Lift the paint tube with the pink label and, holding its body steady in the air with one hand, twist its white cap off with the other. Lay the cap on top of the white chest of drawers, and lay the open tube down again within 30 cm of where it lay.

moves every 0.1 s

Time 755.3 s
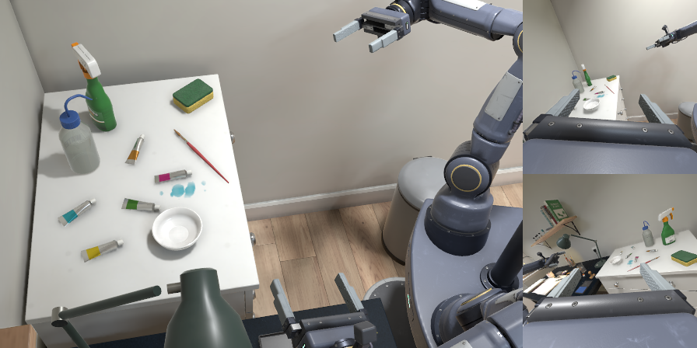C551 R553708518421507439445535576110e646686494 L519710368469507595591532527110e607688344

R501500500500500500460 L501499500500500500460
R491503496502499499460 L501500500500500500460
R476509491504498497460 L501500500500500500460
R459515484506496495500
R450518480507496494460 L500499500500500500460
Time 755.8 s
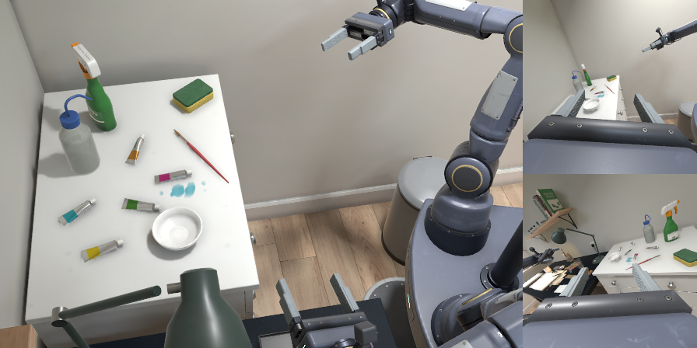C551 R541712514424515437444533576074e642686497 L519710368469507595591532527083e607688344

R444520477508497494464 L501499500500500500460
R443521475508498494500 L501499500500500500460
R444522474508499493500 L501500500500500500464
R444522473509500492500
R443522473509501492500
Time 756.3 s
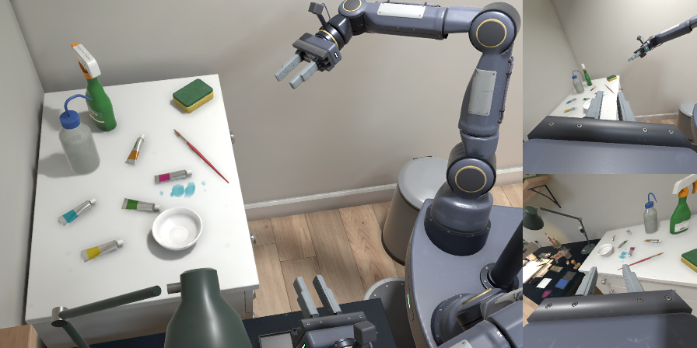C551 R511724500429534438445529579046e625688505 L519711368469507595591532528025e607688344

R444522473509502492500
R446523473510504492500
R446523473510505492500
R446524473510506492500
R446527473511507491500
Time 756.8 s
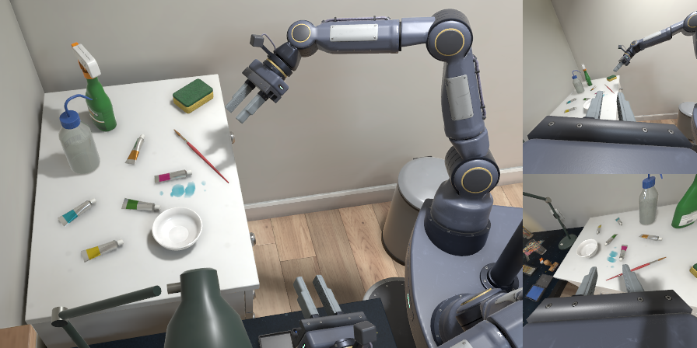C551 R482737486432554450454522586046e601692505 L519711368469507595591532528025e607688344

R449527475512508490500
R451528477513510490500
R454529479513512489500
R458530482514514489500
R466527488513514490500
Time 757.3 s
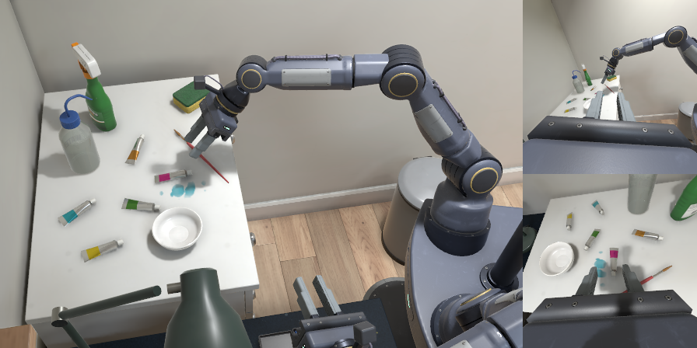C551 R460750476437574474472510596046e575701485 L519711368469507595591532528025e607688344

R476522493512512492500
R487513498508509495500
R495506499
hold
R501499501500500500500
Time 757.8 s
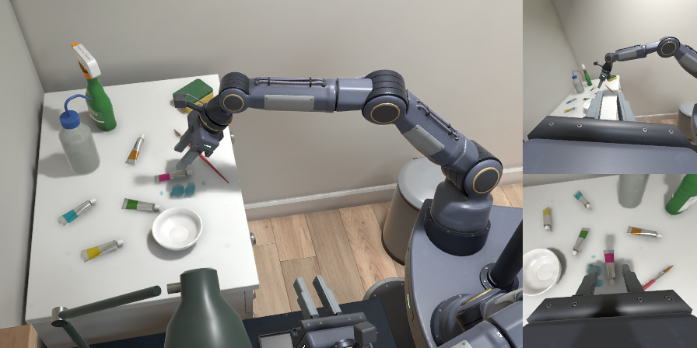C551 R453757473442581491485500599046e566709475 L519711368469507595591532528025e607688344

hold
L501499500
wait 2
R502499501
R502498501 L502498502
R502498501
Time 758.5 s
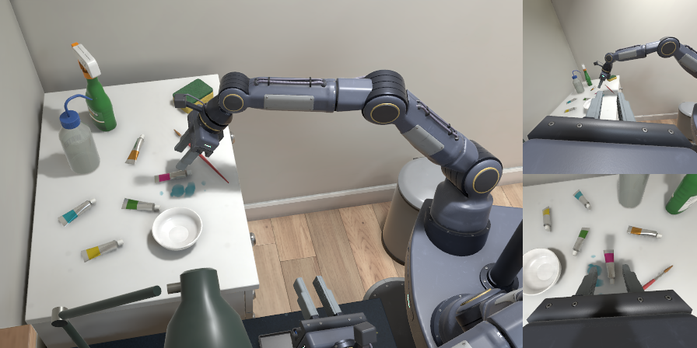C551 R453757473442581491485500599046e565709475 L519710367469507595591531528025e607688344

hold
hold
R501501500
R499509500500499500500
R496518500500498500500
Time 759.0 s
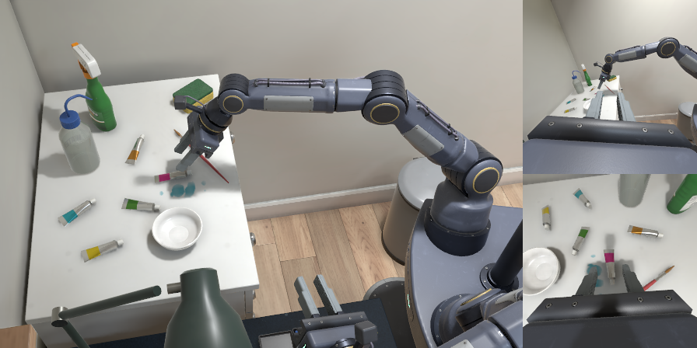C551 R453759473442581491484500599046e565709475 L519710368469507595591532528025e607688344

R494523500500497500500
R494523499
R495519500
R497515499
R497511500
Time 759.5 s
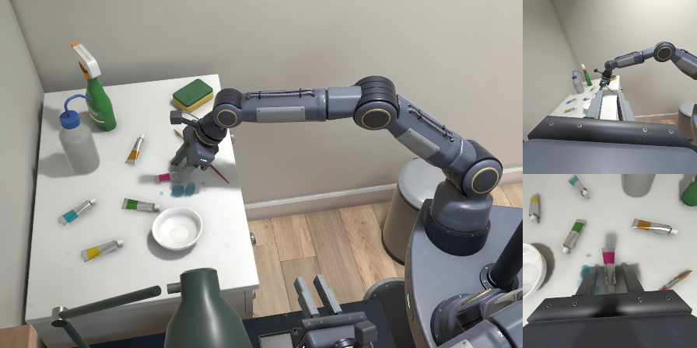C551 R450769473442581489482500598046e562714475 L519710368469507595591532528025e607688344

R498508500
R499504500
hold
hold
R501499501
R501499501500500500471
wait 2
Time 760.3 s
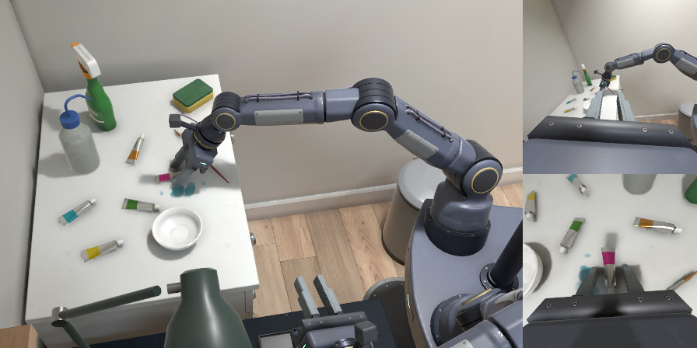C551 R449772473442581489482500598046e561715475 L519710368469507595591532528025e607688344

hold
hold
hold
hold
hold
R502497500 L501500501499500502500
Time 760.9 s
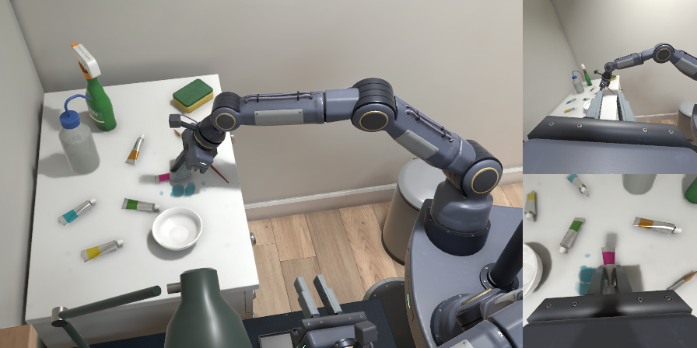C551 R449772473442581489482500598021e561715475 L519710368469507595591532528025e607688344

R505489500499500501500 L498501503495499512500
R508479498497500504500 L494503506491498524500
R509474495491500509500 L491506510486497535500
R509474490485501514500 L489508513482497541500
R510473486480502517500 L488509517479497543500
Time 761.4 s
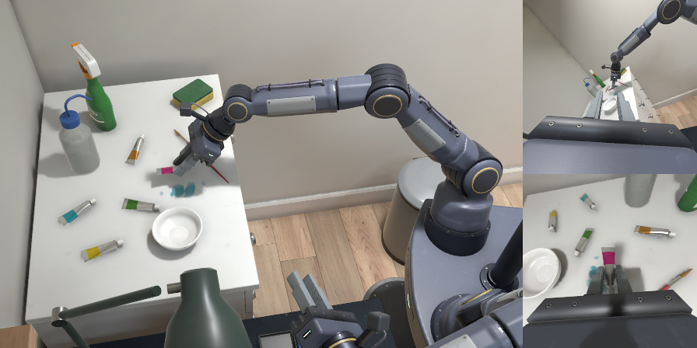C551 R451764471436575483482507598021e568707479 L516712370463508593572566523025e609687344

R512470480477503519500 L488511519478497544500
R515470473474504517500 L488513520477498543500
R517471467472506514500 L487513521476498541500
R518475464473507509500 L488512520476498538500
R518479465475507504500 L490511518478499533500
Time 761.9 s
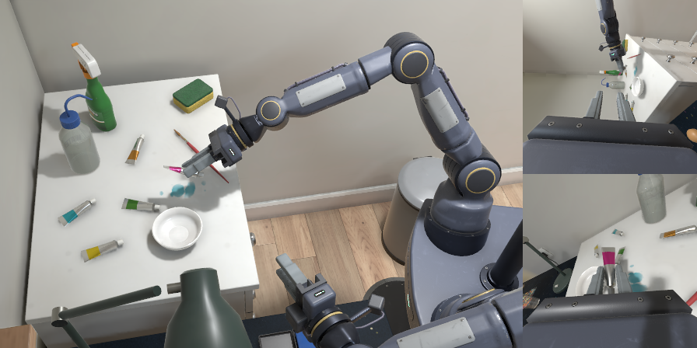C551 R459749456415539463484547587021e580700497 L508719381450513586498599484025e611687345

R519482462475508501500 L491512519478499532500
R521483456473511496500e499506513 L489514523475500534500
R522485453473514491500 L487515525472500536500
R522488452473516486500 L486516526469500537500
R521492456475520483500 L485516526468501538500
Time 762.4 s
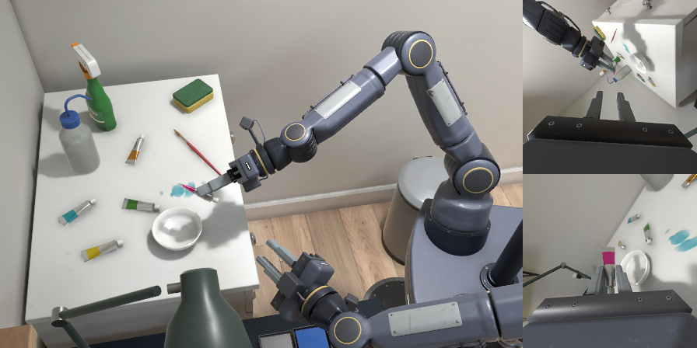C551 R469741434411531467508582557021e581700499 L502727393441517579446563445025e609687345

R520495464478522481500e496494470 L485515525467502536500
R518498469481522481500e494497472 L484514525466502534500
R515500479485520484500e494499474 L485512523467502531500
R510500487491515488500 L486509518471502527500
R506499495496508494500 L488506514476502521500
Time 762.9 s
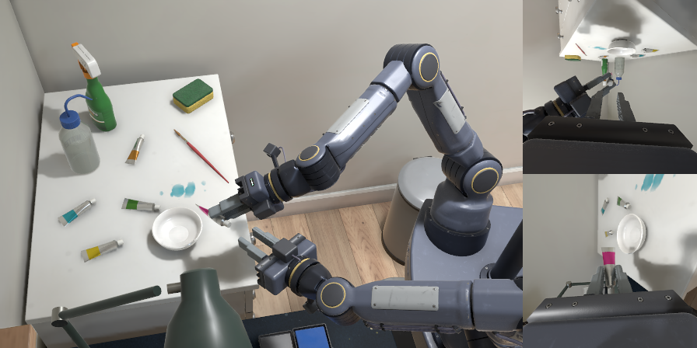C551 R477740420414548485544587522021e579698485 L494734404433523570427494432025e602688344

L492503510483502515500
L497501505491501508500
hold
hold
hold
